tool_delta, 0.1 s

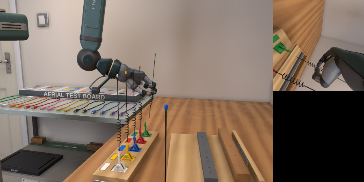R 54 176 841, 68 52 -52, 62 -4 78, 1, tips 18 34 106, 19 55 108, 7 45 63. Base. Camera 342, 0 19 98, 100 1 0

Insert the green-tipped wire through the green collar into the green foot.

R518501485497500498499t500501499i501497499m500499502 B500500500
